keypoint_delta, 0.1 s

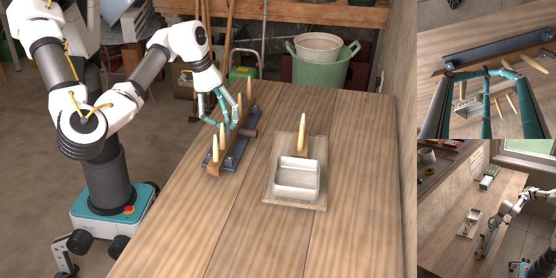R 32 650 1006, 33 94 3, 84 -31 45, 9, tips 0 -11 197, 10 5 199, -10 5 199. Base. Camera 735, -2 57 82, 100 4 0

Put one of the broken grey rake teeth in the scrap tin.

R499488501475511485529490514t500528488i462479479m537479479 B500500500
